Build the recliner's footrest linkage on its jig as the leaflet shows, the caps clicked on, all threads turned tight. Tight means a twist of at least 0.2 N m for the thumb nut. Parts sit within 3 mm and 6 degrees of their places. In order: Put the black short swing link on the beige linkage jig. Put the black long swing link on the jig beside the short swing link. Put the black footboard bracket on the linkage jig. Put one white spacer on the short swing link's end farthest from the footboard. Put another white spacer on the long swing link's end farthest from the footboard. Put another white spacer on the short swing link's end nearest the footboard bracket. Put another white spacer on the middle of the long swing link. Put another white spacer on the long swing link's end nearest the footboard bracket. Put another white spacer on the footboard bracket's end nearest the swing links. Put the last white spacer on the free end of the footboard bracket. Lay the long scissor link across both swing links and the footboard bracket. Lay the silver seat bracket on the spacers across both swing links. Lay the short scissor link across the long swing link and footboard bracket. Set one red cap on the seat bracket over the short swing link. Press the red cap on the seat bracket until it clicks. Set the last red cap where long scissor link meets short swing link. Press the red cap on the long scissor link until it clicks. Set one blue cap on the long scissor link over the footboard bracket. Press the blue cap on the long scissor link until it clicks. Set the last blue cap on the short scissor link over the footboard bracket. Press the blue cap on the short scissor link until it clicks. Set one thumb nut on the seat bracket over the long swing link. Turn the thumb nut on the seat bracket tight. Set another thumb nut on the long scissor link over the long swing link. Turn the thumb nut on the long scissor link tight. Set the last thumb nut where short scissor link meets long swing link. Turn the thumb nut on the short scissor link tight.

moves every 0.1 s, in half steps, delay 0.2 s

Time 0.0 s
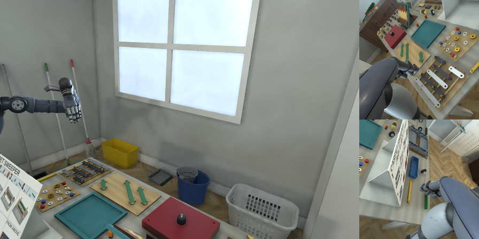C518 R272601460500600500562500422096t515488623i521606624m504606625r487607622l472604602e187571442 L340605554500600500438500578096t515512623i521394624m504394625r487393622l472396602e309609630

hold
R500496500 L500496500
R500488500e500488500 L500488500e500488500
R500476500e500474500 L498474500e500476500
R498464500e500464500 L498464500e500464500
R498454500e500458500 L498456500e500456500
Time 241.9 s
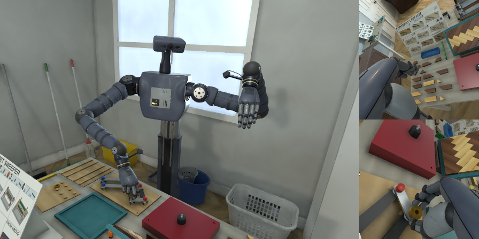C518 R452665462500600500561500420019t515529624i524563625m506564625r490542556l478542551e374592525 L564562451500600500527500596096t515512623i521394624m504394625r487393622l472396602e609567520

R500504500
R500506498
R500506500
R500508500
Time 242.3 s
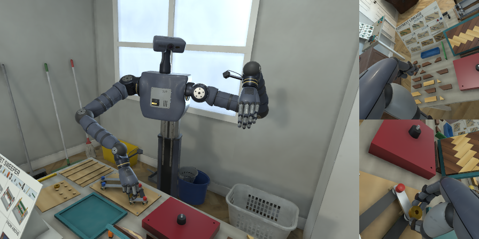C518 R452666462500600500561500421019t515529624i524563625m506564625r490542556l478542551e375592525 L564562451500600500527500596096t515512623i521394624m504394625r487393622l472396602e609567520

R500508500
R500506500500506500500
R502504500500540500500
R500504500500578500500e530564528
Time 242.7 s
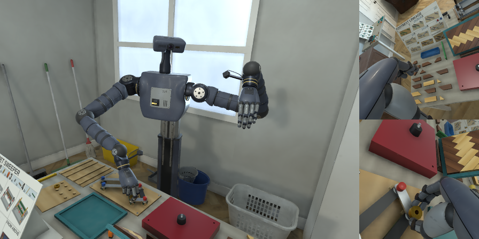C518 R452667462500600500559500419019t515529624i524563625m506564625r490542556l478542551e375593526 L564562451500600500527500596096t515512623i521394624m504394625r487393622l472396602e609567520

R500504500500600500500
R500504498500608502500t504512497i499495499e570568511
R498502498500612502500
R500502498498610502500
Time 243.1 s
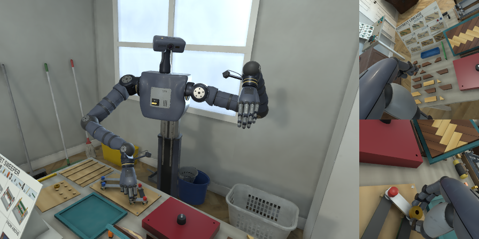C518 R452667462500600501506500400019t513529624i524562625m507564625r490542556l478542551e385607530 L564562451500600500527500596096t515512623i521394624m504394625r487393622l472396602e609567520

R500502500498574502500e570528491
R500502500500530502500
hold
R498502500
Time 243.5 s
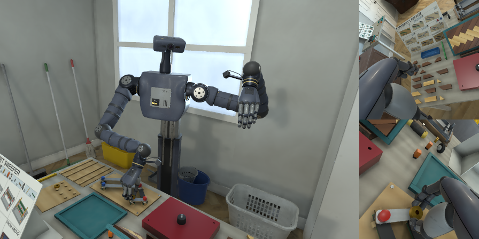C518 R452667462500600500446500416019t514529624i524562626m506564625r490542556l478542551e398614529 L565562451500600500527500596096t515512623i521394624m504394625r487393622l472396602e609567520

Rt503511497
Rt501504499i500498499m500498499
Rt499500500i500501500m500501500
Rt500498500i500502500m500502500
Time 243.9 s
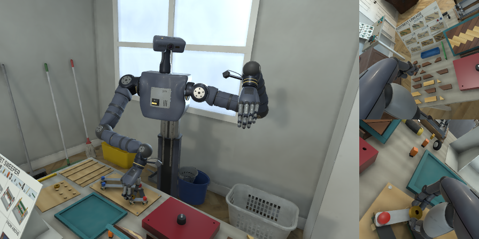C518 R452667462500600500445500416019t514529624i524563626m506564625r490542556l478542551e399614529 L564562451500600500527500596096t515512623i521394624m504394625r487393622l472396602e609567520

Rt500497500i500503500m500503500
Rt500496500i500504500m500504500
Rm500503500
Ri500504500r500500503l500499501
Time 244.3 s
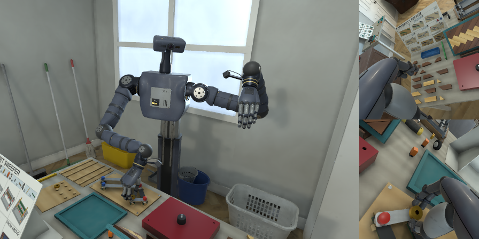C518 R452668462499600500445500416025t514526624i524565625m507567625r490542556l478542551e399614529 L564562451500600500527500596096t515512623i521394624m504394625r487393622l472396602e609567520

Rt501500500m500501500r500499504l501498505
R506498510t501500500r500497504l500499504
R512498522r500499505l500499503
R494498534m500501501r500499505l500500502
